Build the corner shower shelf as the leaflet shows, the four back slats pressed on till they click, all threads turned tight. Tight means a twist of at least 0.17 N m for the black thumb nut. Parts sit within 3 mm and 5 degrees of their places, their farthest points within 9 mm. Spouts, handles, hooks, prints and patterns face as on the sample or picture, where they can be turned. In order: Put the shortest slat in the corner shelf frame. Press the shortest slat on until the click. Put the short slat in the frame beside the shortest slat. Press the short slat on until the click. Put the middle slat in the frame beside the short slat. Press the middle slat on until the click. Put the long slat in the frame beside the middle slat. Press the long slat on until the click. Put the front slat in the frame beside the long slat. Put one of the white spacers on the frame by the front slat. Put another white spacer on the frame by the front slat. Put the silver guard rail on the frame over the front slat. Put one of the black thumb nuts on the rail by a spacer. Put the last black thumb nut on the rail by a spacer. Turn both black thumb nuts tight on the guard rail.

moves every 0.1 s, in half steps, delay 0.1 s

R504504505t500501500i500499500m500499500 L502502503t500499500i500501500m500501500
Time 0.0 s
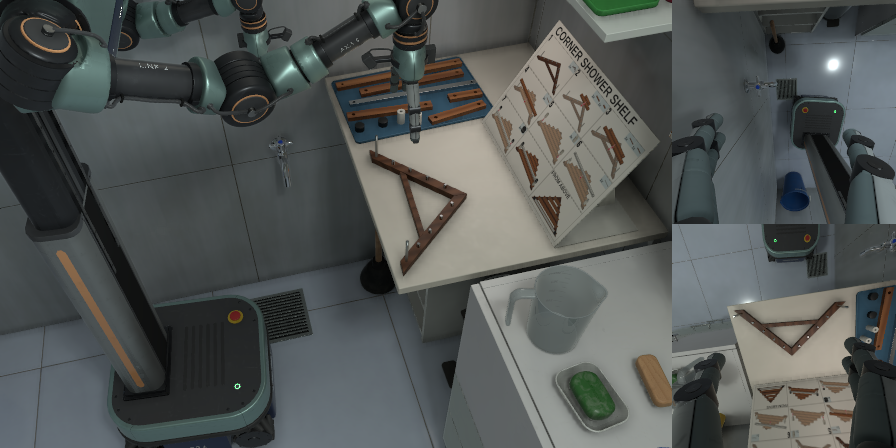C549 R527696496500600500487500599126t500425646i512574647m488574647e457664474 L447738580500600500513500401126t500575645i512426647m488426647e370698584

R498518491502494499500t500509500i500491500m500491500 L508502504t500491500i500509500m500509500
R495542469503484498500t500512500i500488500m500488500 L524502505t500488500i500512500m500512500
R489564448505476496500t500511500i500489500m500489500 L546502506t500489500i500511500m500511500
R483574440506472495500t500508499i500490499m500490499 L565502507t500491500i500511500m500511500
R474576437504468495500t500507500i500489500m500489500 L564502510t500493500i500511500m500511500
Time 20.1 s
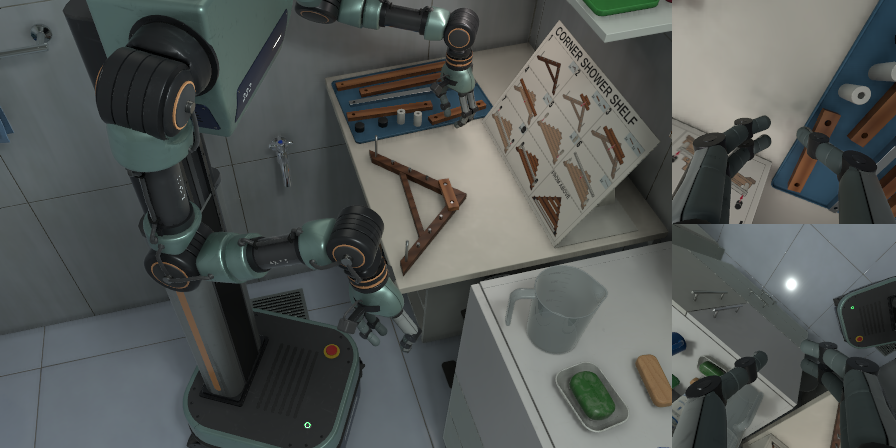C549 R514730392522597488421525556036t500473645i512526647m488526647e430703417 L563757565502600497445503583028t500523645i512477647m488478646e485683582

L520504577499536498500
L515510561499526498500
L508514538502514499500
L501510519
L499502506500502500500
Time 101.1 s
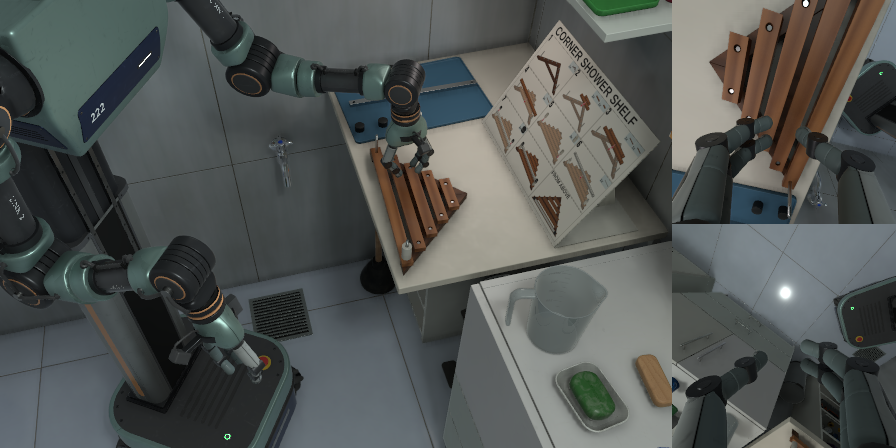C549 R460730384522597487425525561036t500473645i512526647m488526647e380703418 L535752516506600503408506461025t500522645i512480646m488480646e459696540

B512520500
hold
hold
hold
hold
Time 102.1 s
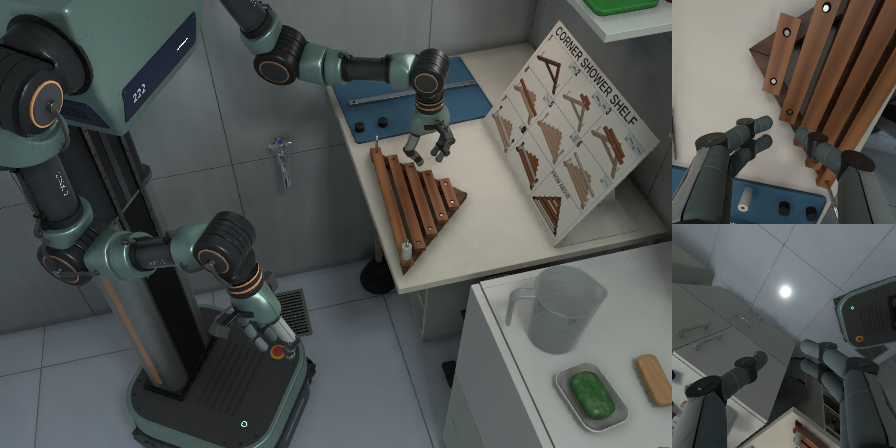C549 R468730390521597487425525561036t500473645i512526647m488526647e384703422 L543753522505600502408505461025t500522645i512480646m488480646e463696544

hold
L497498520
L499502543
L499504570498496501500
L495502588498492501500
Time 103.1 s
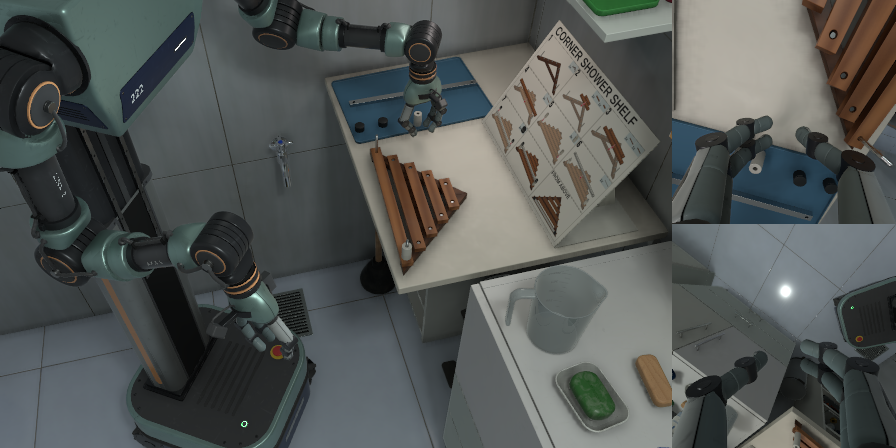C549 R467730390521597487425525561036t500473645i512526647m488526647e384703421 L541753553503600502412504452025t500522645i512480646m488480646e462687571

L495502588500492500500
L496508565
L496514535500498500500
L497512512
hold
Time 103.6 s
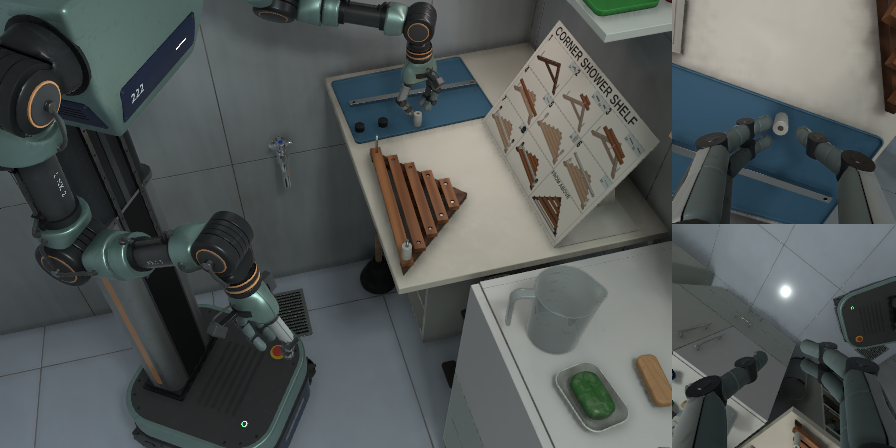C549 R467730390521597487425525561036t500473645i512526647m488526647e384703421 L540756570502600501415503448025t500522645i512480646m488480646e461682578

L497498500
hold
hold
hold
L499512498500498500500
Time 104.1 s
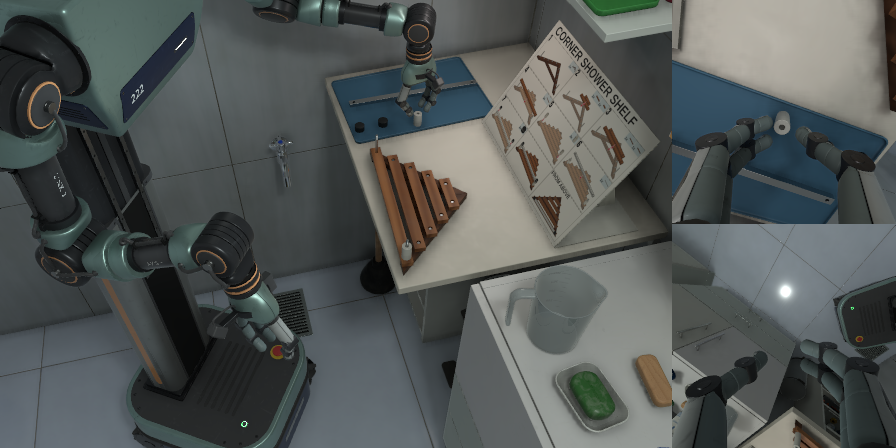C549 R467730390521597487425525561036t500473645i512526647m488526647e384703421 L540757571502600501415503448025t500522645i512480646m488480646e461682578

L499524498500496500500
L500524497500496500500
L499514498
L497508500
hold
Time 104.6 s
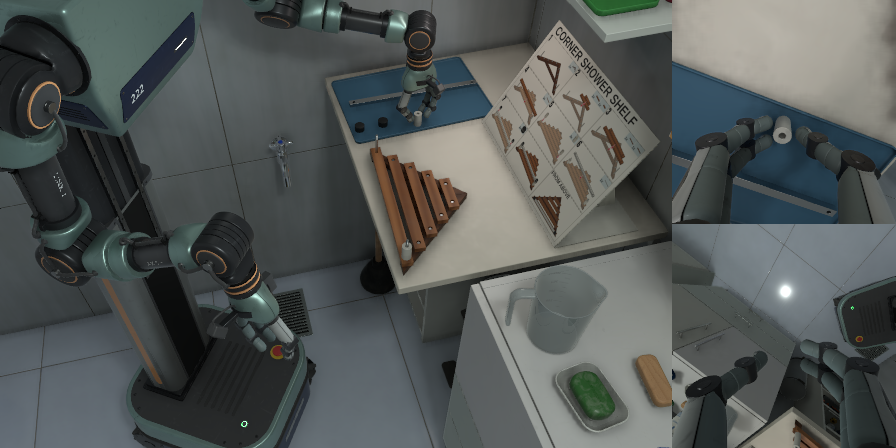C549 R467730390521597487425525561036t500473645i512526647m488526647e384703421 L541761570502600501416502446025t500522645i512480646m488480646e462684575

hold
hold
L497500500t500495500i500504500m500505500
hold
L499500498i500504500
Lt500495500i500505500m500505500
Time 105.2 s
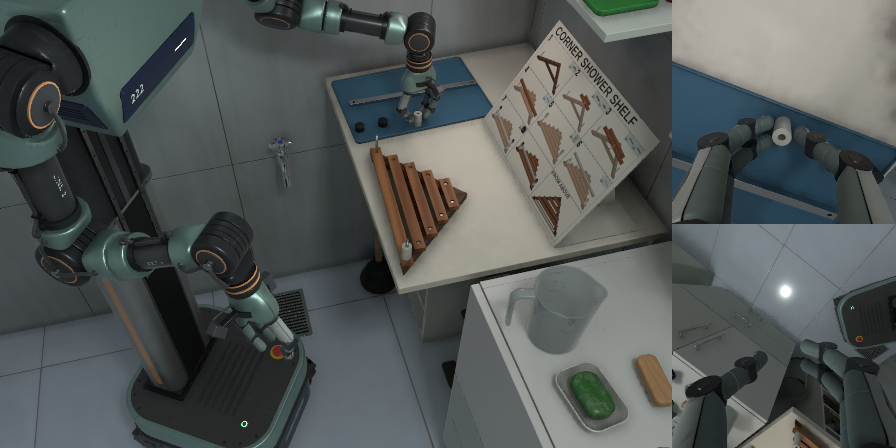C549 R467730390521597487425525561036t500473645i512526647m488526647e384703421 L541762571502600502416502446018t500518645i512482646m488483646e462684575

Lt500495500m500505500
Lt500495500i500505500
L496496498t500499500i500501500m500501500
L496492498t500496498i500503499m500503499
L497476500500502500500t500493497i500505498m500505498
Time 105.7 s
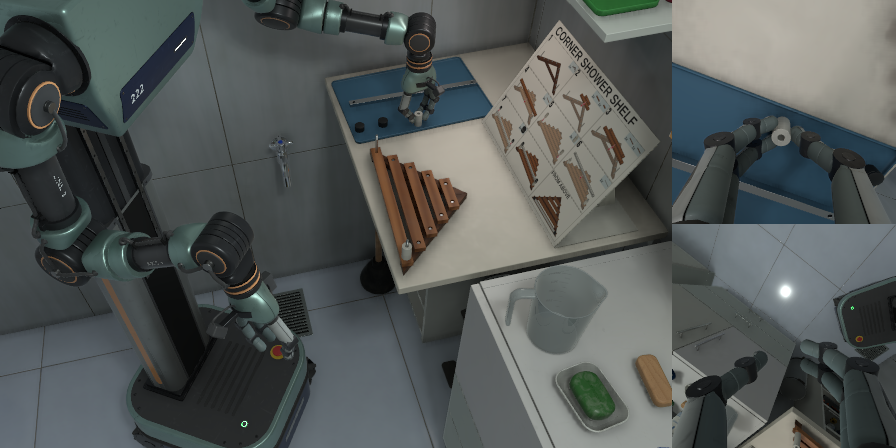C549 R467730390521597487425525561036t500473645i512526647m488526647e384703421 L541762570502600501416502446012t500515646i512485647m488486647e462684575

L495458496500508500500t500491496i500506497m500506497
L476446478500516500500
L458444456500522500500i500507498m500507498
L445450442500528500500t500492497i500507498
L437458432500530500500
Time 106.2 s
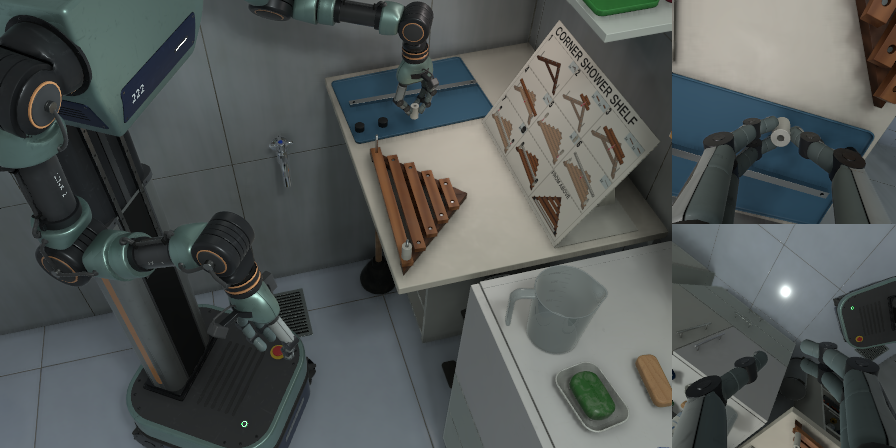C549 R467730390521597487425525561036t500473645i512526647m488526647e384703421 L535751564502600502410503457009t500513645i512486646m488487646e456682582

L435466429498528501500
L437468427498524501500
L439468431
L443468436500504500500
L452474448
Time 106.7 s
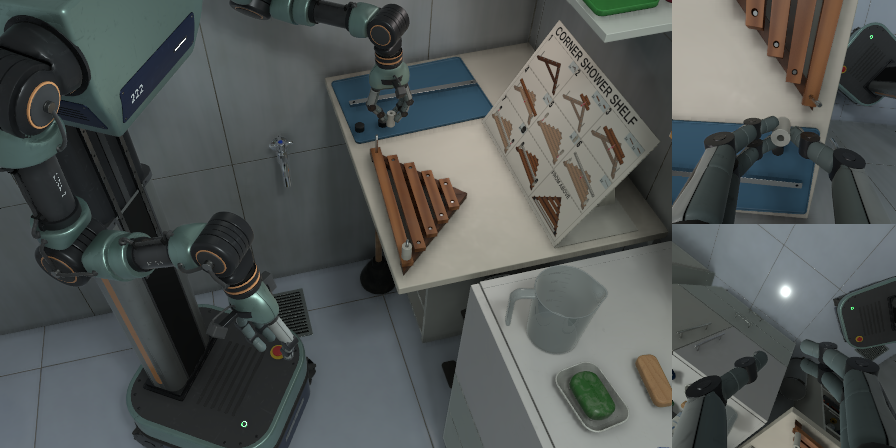C549 R467730390521597487425525561036t500473645i512526647m488526647e384703421 L519742546503600501403503476009t500513645i512486646m488488647e446684583

L467482465
L483496483
L494508495
hold
L500504500
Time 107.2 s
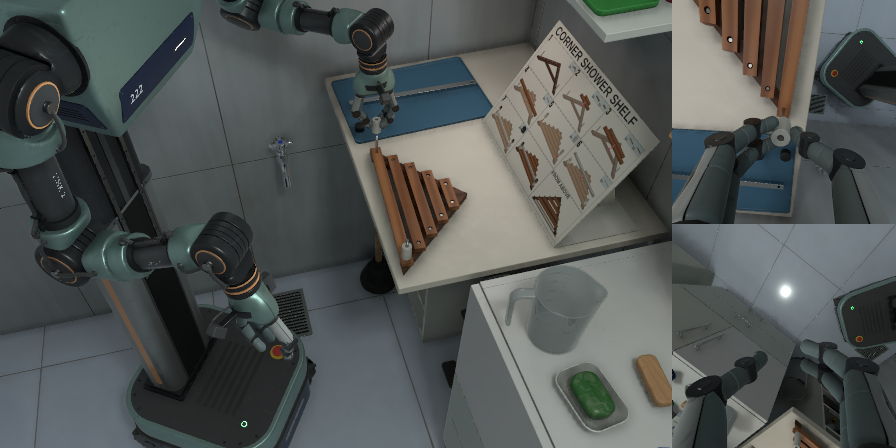C549 R467730390521597487425525561036t500473645i512526647m488526647e385703421 L513741540503600501403503476009t500513645i512486646m488488647e444687580

hold
hold
hold
L497502500500500497500
L497506500502500496500
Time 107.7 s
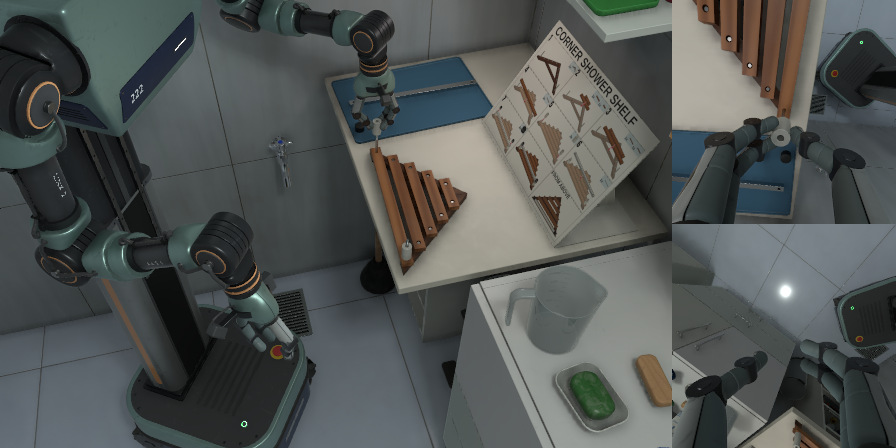C549 R467730390521597487425525561036t500473645i512526647m488526647e384703421 L514741540503600501403503476009t500513645i512486646m488488647e443687579

L494508499502500496500
L497508500
L497512500
L497514500
L497516500
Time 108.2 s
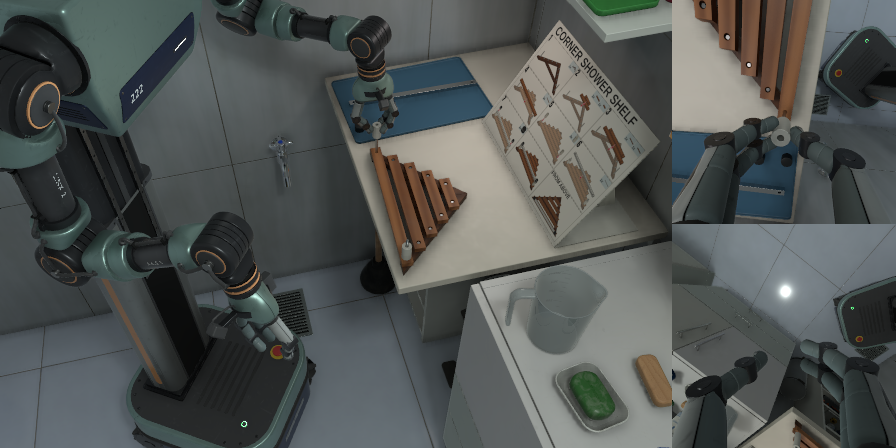C549 R467730390521597487425525561036t500473645i512526647m488526647e384703421 L513745540505600502403505476009t500513645i512486646m488488647e441689578

L497514500
L497508500
L497502500
hold
hold
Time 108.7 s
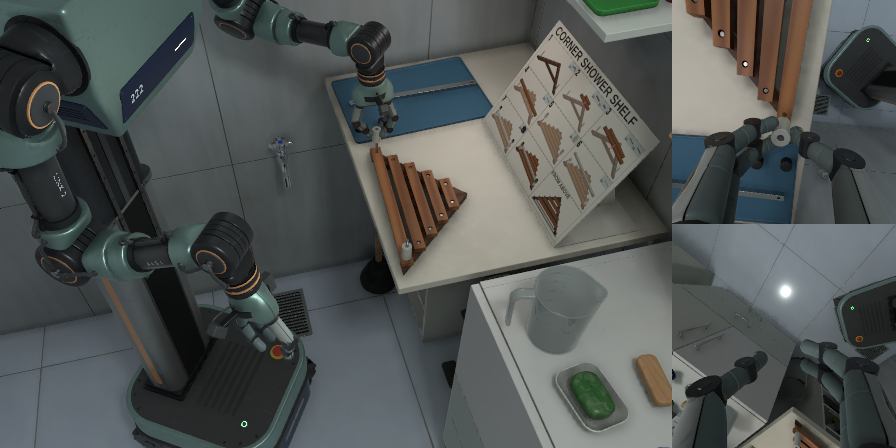C549 R467730390521597487425525561036t500473645i512526647m488526647e384703421 L513747540505600502403505476009t500513645i512486646m488488647e440690576

L498514501
L500528500
L499536498
L497534500
L497524500
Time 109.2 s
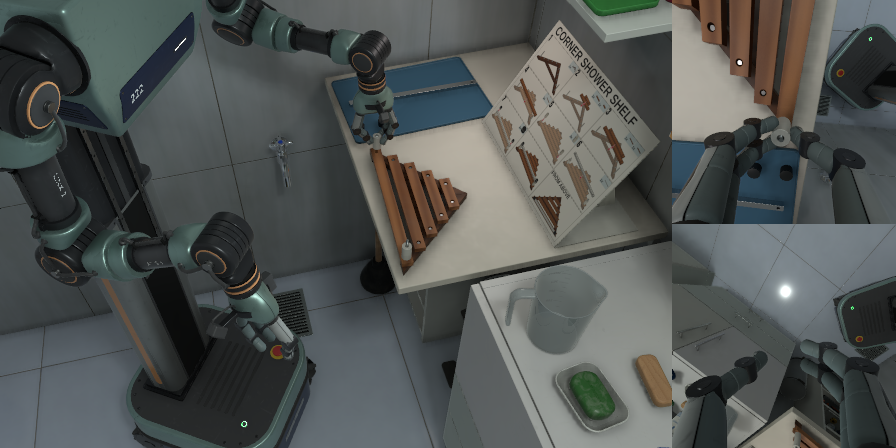C549 R467730390521597487425525561036t500473645i512526647m488526647e384703421 L514754540505600502403505476009t500513645i512486646m488488647e439692573

L497514500
L498506501
hold
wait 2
L499500498t500496499i500503499m500504499
Lt500499500i500501500m500501500
